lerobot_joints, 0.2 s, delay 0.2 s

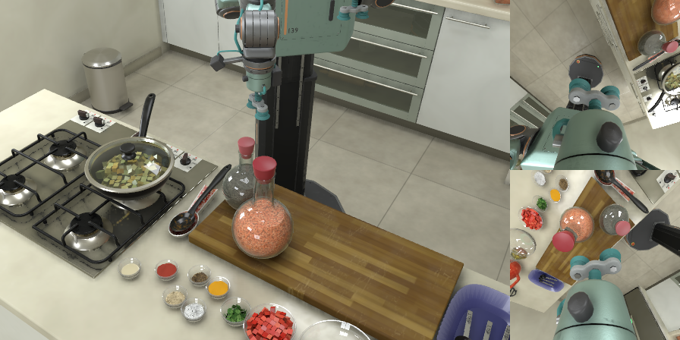R joints 133 4 -1 57 7 -76 70, 681 -299 382, 0 0 -100, -99 -17 0, 40. L joints 158 -10 42 76 39 -78 4, 487 -20 493, 0 0 -100, 0 -100 0, 40. Torso joints 804. Camera 1607 -517 999, -75 17 -64, 21 98 1
{"right_j1.pos": 133.3, "right_j2.pos": 3.7, "right_j3.pos": -1.3, "right_j4.pos": 56.6, "right_j5.pos": 6.7, "right_j6.pos": -76.3, "right_j7.pos": 70.0, "right_grip.pos": 100, "left_j1.pos": 157.7, "left_j2.pos": -10.5, "left_j3.pos": 42.0, "left_j4.pos": 75.9, "left_j5.pos": 38.8, "left_j6.pos": -78.1, "left_j7.pos": 4.4, "left_grip.pos": 100, "t1.pos": 804.2}

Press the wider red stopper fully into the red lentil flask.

{"right_j1.pos": 135.1, "right_j2.pos": 3.6, "right_j3.pos": -1.2, "right_j4.pos": 58.8, "right_j5.pos": 6.9, "right_j6.pos": -76.0, "right_j7.pos": 69.9, "right_grip.pos": 100, "left_j1.pos": 157.8, "left_j2.pos": -10.4, "left_j3.pos": 42.2, "left_j4.pos": 76.1, "left_j5.pos": 38.8, "left_j6.pos": -78.0, "left_j7.pos": 4.5, "left_grip.pos": 100, "t1.pos": 804.2}
